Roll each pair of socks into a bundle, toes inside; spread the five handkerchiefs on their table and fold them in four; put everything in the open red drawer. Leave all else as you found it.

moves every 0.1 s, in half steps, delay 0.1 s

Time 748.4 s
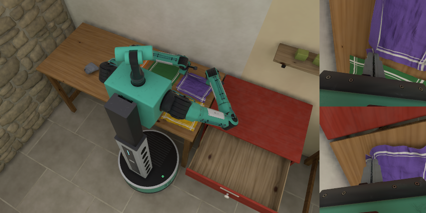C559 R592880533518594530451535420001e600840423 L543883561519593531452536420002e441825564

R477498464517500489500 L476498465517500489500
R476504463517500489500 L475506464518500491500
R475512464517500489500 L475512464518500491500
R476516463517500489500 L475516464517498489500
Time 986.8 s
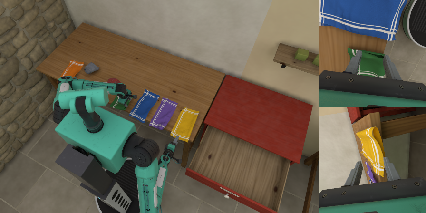C559 R521894418543531585486595472049e477848285 L428882486508598517455519413049e332816484

L514506435531500482500
L514508435532500484504
L513510437534500483500
L513510442534500483500
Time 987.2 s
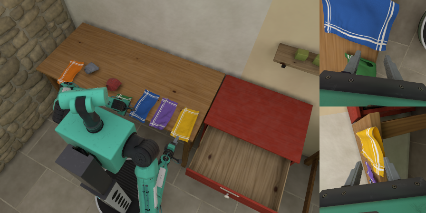C559 R521894418543531585486595472049e477848285 L431884472520590540459545420053e331825479

L510510450532500484500
L512512458532500484505
L510512470534498483500
R500500500500500500503 L509512482534498483500e511530474
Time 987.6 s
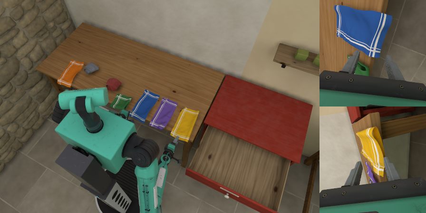C559 R521894418543531585486595472049e478848285 L434887461531574560466567434058e334835471

R500502500 L508516494528500485500
R502504499496500502500e512500501 L509520500525500487500
R504508500e519502502 L505526502523500488500
R507512501496500502504e516504505 L505530502523500488500
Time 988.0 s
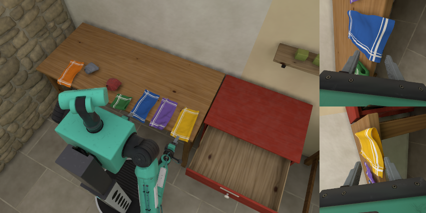C559 R521895418543533584485595471052e479848285 L435891460538556574474583450058e336841466

R509516500496500502500e511506508 L507534505521500489500
R510518502496500502500e509506509 L506536508521500489500
R510520502495500503500e510506511 L507540510523500488500
R510518502e509506509 L508538512521500489500
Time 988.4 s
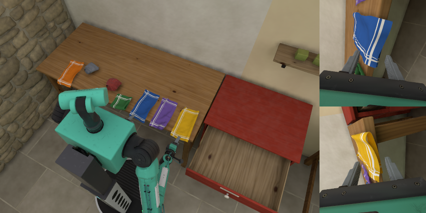C559 R523899419542536583484593468056e481849287 L437899462542539582482592466058e339845462

R505510502498500501500e507504505 L505522504512500494500
L500506500
hold
hold
hold
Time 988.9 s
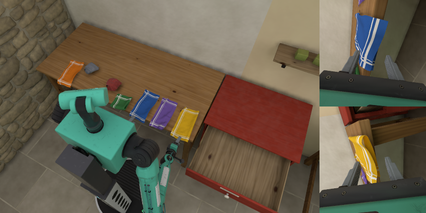C559 R525901419542537583483593467056e482850288 L438903463543531585486595473058e341848459

hold
R497498499
hold
hold
R497500499
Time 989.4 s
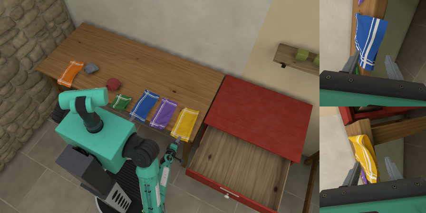C559 R524901420542537583483593467056e482850288 L438903463543531585485595473058e341848459

hold
R500498500500500500503 L500500500500500500503
R505498509 L505500511
R509498518e513510516 L514500518500500500503
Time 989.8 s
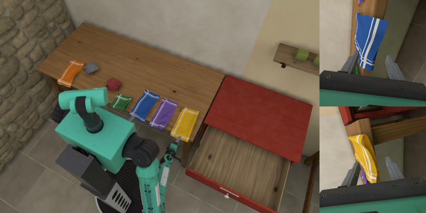C559 R524901420542537583483593467059e482850288 L438903463543531585485595473061e341848459

R512498523e513512520 L515500521
R513496525e513512520 L515500521500500500504
R510496524e513512520 L515498521
R508496520500500500491e512512519 L514496520500500500490
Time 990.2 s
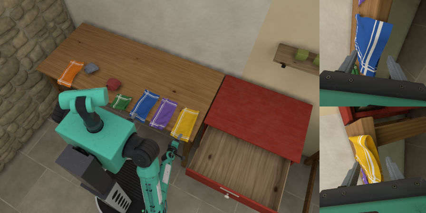C559 R527901425542537583483593467059e485853292 L442903468543531585485595473068e343847461

R505492511e510506511 L508492512
R502486504500500500488e505500502 L501486502499500498493
R498486496e496498497 L497486495
R497488495500500500494e492498497 L495490491500500500494
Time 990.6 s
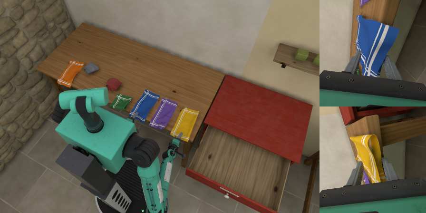C559 R528899428542538583483593466043e487854294 L443902471543531585486595472052e344847462

R495490496e495498496 L495492489
R497492495500500500496e500498496 L494492492500500500493
R498492496e503498496 L495490491
R498492496502500499496e504498498 L495490491502500499493
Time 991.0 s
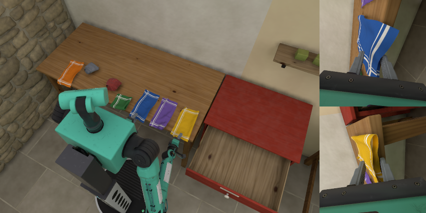C559 R528898427542538582483593466033e486853293 L443900469543531585486595472039e343846462

R498492496e504498498 L496490493
R498494496500500500500e504498498 L497490495500500500497
R500496500 L500494500
R501498502500500500496 L504498507500500500497
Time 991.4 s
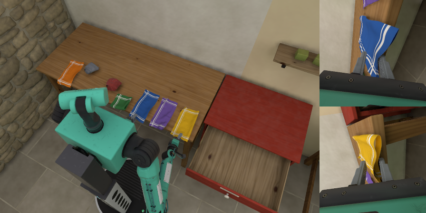C559 R528896426542537583483593467029e486853292 L442898468543531585486595473029e343846462

R502498504 L505498511
L505498509
R501498502
L500498500
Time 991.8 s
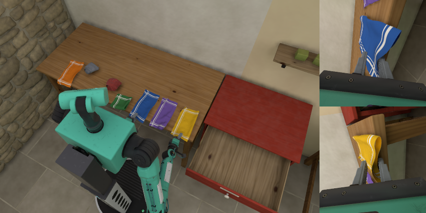C559 R528896427542537583483593467025e487853293 L443898470543531585486595473026e343846463

hold
R497498499
hold
R499500498500500500492 L499500498500500500491
R498504496 L499504498
R498506496500500500487 L498506496500500500485
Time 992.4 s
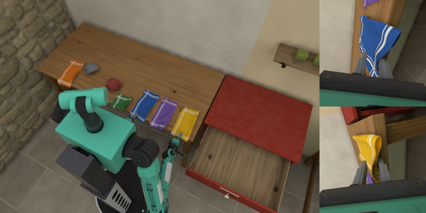C559 R528896428542537583483593467022e487853293 L443898470543531585486595473025e343846463

R498506496 L498508496
R497506495500500500493 L498508496500500500491
R497508495500500500493 L498508496
R498506496500500500495 L498506496
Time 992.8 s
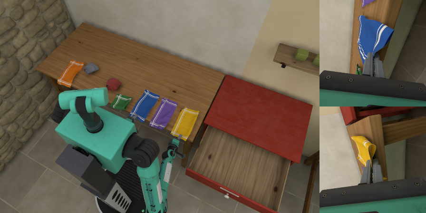C559 R528898427542537583483593467003e486853293 L443900470543531585486595472002e343846462

hold
hold
hold
hold
hold
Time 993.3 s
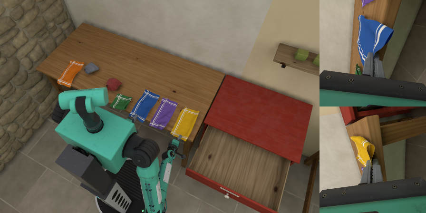C559 R528899427542537583483593467002e484854293 L443901469543530585486595473002e344847462

R495494489498500501500 L493494490495500503500
R488486481496500502500 L489488483489500505500
R485482476496500502500 L489484479488500506500
R486480473495500503500 L488482477486500507500
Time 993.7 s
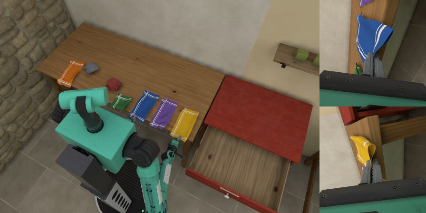C559 R527898425542539582482592465002e485852291 L442900468543535583484594469002e342846462

R483482466488500506500e553468468 L482484469482500509500e488490508
R479486459479500511500 L479486459477500512500
R474488450473500514500 L474486450473500514500
R472488445473500514500 L471486443473500514500
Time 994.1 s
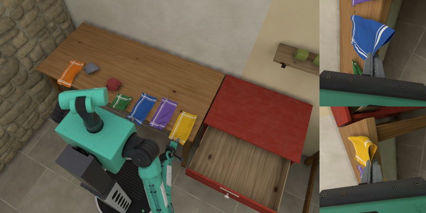C559 R522894416539551576477586454002e495845284 L438896460539551576477586454002e339845463

R470486446473500514500e561458478 L468486442475500513500
R473484451473500514500e563462488 L470486446473500514500
R481482463473500514500 L477482455473502514500
R487478475473500514500 L485480470474502515500
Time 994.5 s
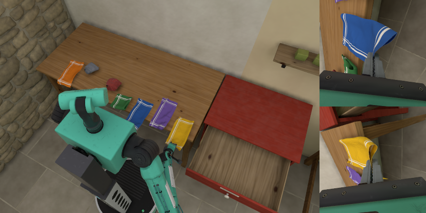C559 R516891405533569564468572438002e509836279 L432893447533569564468572438002e336845461

R496472493472500515500 L494474492472500516500e508486520
R505466509470500515500 L503466510470500515500e514480531
R512460523468500516500 L512460523470500515500e519476537
R517456534468500516500 L516456532470500515500
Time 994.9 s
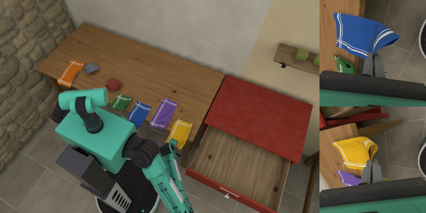C559 R516885404524585547461553425002e522835286 L431887447524585547461553425002e337842465

R519458537468500516500 L518458536468500516500
R519466537468500516500e545530605 L516466535468500516500
R515474533470500515500e537526603 L516474532470502515500
R513480529470500515500 L515482530470502515500
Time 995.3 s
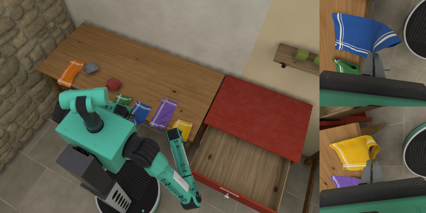C559 R520877412515595528457532416002e533842307 L435879454514595528457532416002e342836473

R512484528470500515500 L515486528470500515500
R514486527470500515500e530502590 L515486530470500515500
R515490528470500515500e540486587 L515490533470500515500
R517494529472500515500e538482584 L517494534472500515500
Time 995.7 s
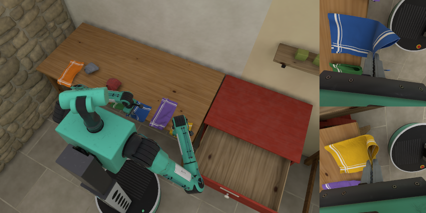C559 R523874418503600506454506411002e539845327 L439876461503600506454506411002e347832478

R517500534472500515500e533482582 L518500536472500515500
R517506538473500514500e530478581 L520504539473500514500
R520512544474500515500e528472582 L522512543473500514500e547486517
R523518545474500515500e527468583 L523520545473500514500e550474524
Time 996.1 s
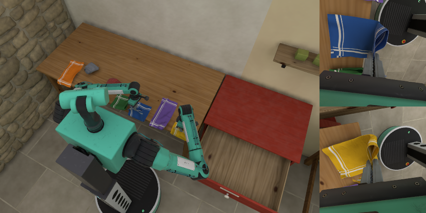C559 R527874426492598484455482412002e546841345 L443876470492598484455482413002e355830481

R525526548473500514500e522464587 L525526548473500514500e557478520
R525530548477500512500e514466585 L524528546477500512500
R515518530486500507500e506480555 L515518528486500507500
Re502494521
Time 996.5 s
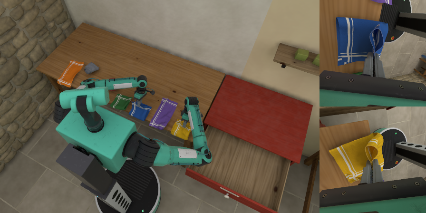C559 R533880437481591464459459418002e551833363 L449882480482591464458460419002e367826485

hold
hold
L497500499
hold
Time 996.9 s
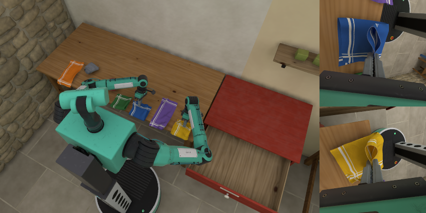C559 R533880438481591463459458419002e552832365 L449882481481591463459458419002e368827485

R499500503 L498502501
L498502501
hold
hold
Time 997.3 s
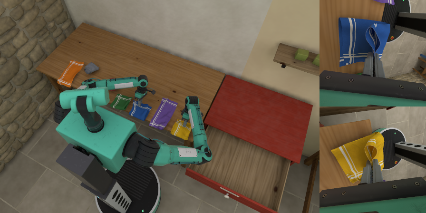C559 R534881438481591462459458419002e552832366 L449883482481591462459458419002e368827485

hold
R504514521491500505500e499486541 L506512515491500505500
R508528538482500509500e498472575 L513528529482500509500
R510530542480500510500e493472582 L515532533479502511500
R507528532482500509500e486476574 L510530524480502510500
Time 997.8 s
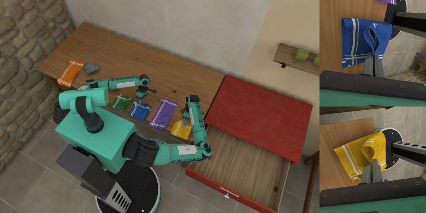C559 R534884442477587456461451422002e551830373 L451886485478587456460451422002e374827484

R503524519486500507500e486480561 L506524512486500507500
R498522510489500505500e487484549 L503524505491500505500
R497524508491500505500e484490544 L501524506493500504500
R497522508491500505500e482492543 L501524506491500505500
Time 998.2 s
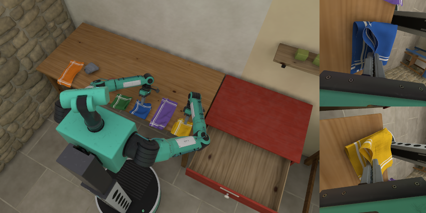C559 R536890448472580446464440429002e549825386 L453892489472580446463440429002e384827483

R500520504491500505500e480494540 L500522504491500505500
R498518501491500505500e480496535 L500518500491500505500
R497510499
L496500497
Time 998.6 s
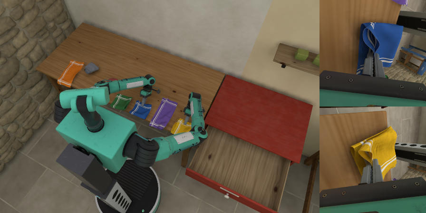C559 R536895449469574441466433434002e546824393 L453898490470575441466434434002e391827480

L497498499
hold
hold
hold
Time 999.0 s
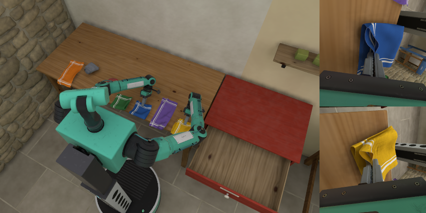C559 R536896449469574441466433434002e545824394 L453898490470574441466433434002e392827480

hold
L496496497
R497496495 L495494496
L497494495
hold
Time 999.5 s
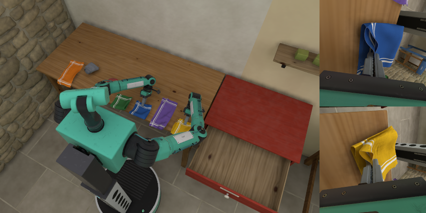C559 R536896449469574441466433434002e546824393 L453898490470575441466433434002e391827480

hold
hold
R497500499 L497500499
R498500501500500500510e496492513 L497502499500500500510
R497498499500500500505 L497500499500500500505
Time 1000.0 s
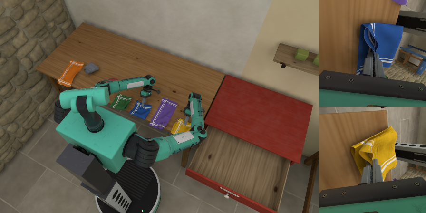C559 R536896449469574441467433434002e546824393 L453898490470574441466433434002e391827480

R498496496 L498496496500500500506
R497494495 L498494496
R498492496500500500509e504490507 L496492497500500500504
R496492497e502490508 L496492497
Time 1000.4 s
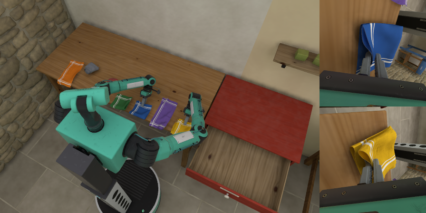C559 R536895449469574441467433434005e546823393 L453897490469574441466433434014e391827480

hold
R501496506 L501496506
R507496514 L506498515
R508496520 L510498520
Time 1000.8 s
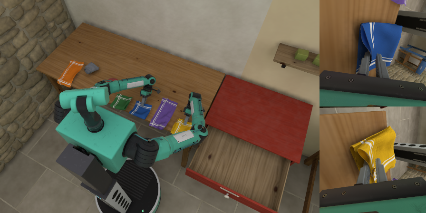C559 R536895449469574441467433434014e547822394 L453897490469574440466433434014e391827481

R510500520 L512498519
R510500520 L509498518
R510498520 L509500518
R507496519 L508498520
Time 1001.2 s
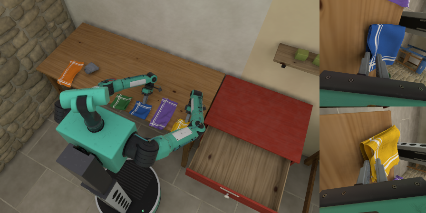C559 R539895455469574440467433434014e543821400 L456897495469574440466433434014e398824480

R506494517501500497508 L508494516502500499508
R501480506510500493500 L501480506511500495500
R497462495520500490510 L495462496520500490509
R493452486523500488500 L488450490523500488500
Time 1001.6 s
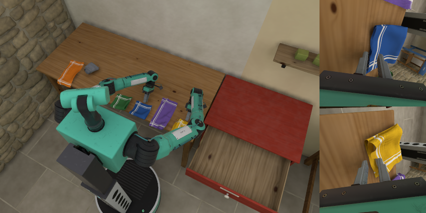C559 R540893458471576442465435432022e543819402 L458895499470576443465436432022e400822481

R491450487523500488500 L491448487523500488500
R495466491516500492500e530484467 L493466490516500492500
R498486496
hold
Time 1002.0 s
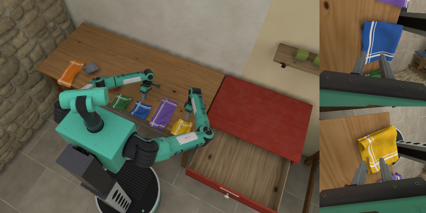C559 R539884455478587456461450423030e554816389 L456886496477587456460451423031e384823486

hold
R491500482509500495504 L483492497507500496500e473494509
R484500465518500491507 L467486497516500492504
R483500457520500490500 L457484495520500490500
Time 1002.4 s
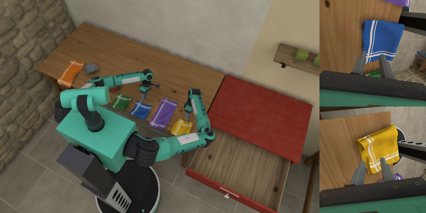C559 R538885454480589459460454421037e555816386 L454886497478589460459454421031e381822486

R485502463520500490503 L461486493517500489505
R488506468520502492500 L461490495517500489500
R488508472520502492504 L461492495518500491500
R489506474521500489500 L462492492518500491500
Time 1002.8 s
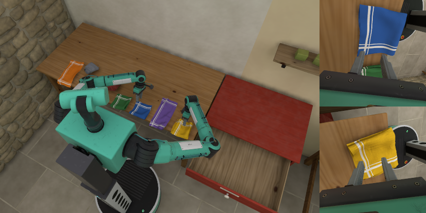C559 R536886446486596474456471415044e561816372 L446883496486595473456469416037e365822488

R491506478521500489503 L461492491518500491504
R493508481520500490500 L461494491518498491500
R494508488520500490503 L461496491518498491500
R496510493520500490500 L461496491518500491500
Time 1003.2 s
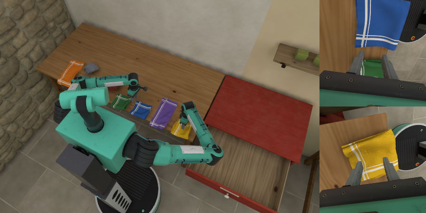C559 R534888442494599489455488412050e564816361 L438882494493599486455484412041e352822487

R498510496520500490500 L462496488518500491504
R499512498 L462498488518500491500
R499514498504500498500e499500503 L461500486520500490500
R497520499 L462500488525500487500
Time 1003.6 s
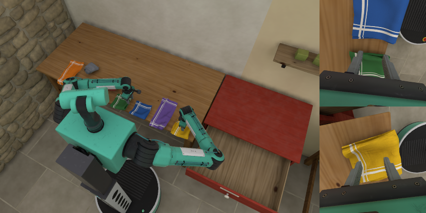C559 R534890441500600500454500411050e564816355 L431881492499600499454498411045e339821485

R499522498 L462500488528500484504
R499524498 L462500488529500483500
R499524498 L463502485530500485500
R499516498 L464504482530500485500
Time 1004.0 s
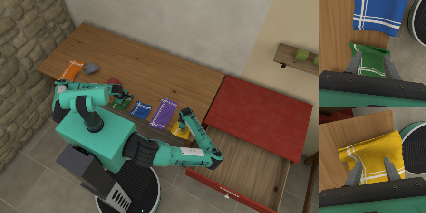C559 R534896441500600500454500411050e564817356 L422882489511597522456524414049e325819479

L464504482530500485504
L461504482530500485500
L461506482532498484500
L462508479532498484500
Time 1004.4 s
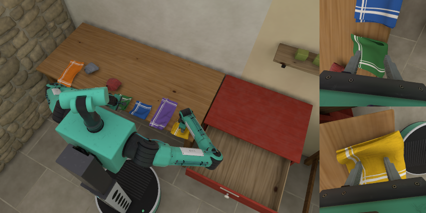C559 R534897441500600500454500411050e563818356 L414883485522587543460549422053e312818472

L461508477530500485503
L462508479530500485500
L461508477532500484500
L460510475532500484500e467500463
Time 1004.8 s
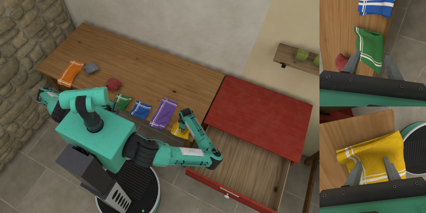C559 R534897441500600500454500411050e563818356 L406885481530574560466567434056e302818462

L462510474530498485500e475502468
L478504484520500490500
L495500494507500496503
L500498500
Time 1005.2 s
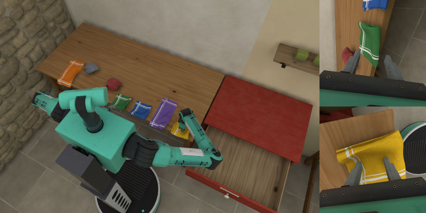C559 R534897441500600500454500411050e563818356 L399887476537557573474582449056e296818455

hold
hold
hold
R499504498
R499508498
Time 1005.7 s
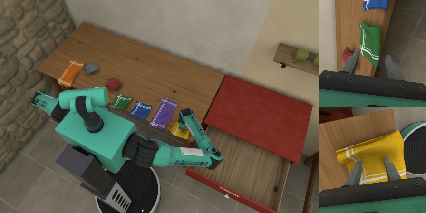C559 R534897441500600500454500411050e563818356 L399887476537557573474582449059e296818455

R499506498
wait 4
R500500500
R502500499
hold
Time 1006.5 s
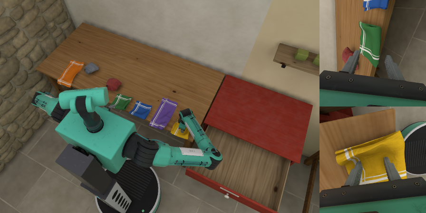C559 R534899441500600500454500411049e563819356 L399887476537557573474582449059e296818455

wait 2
R499502498
R499504498
R497504495
R495504491
R495504487
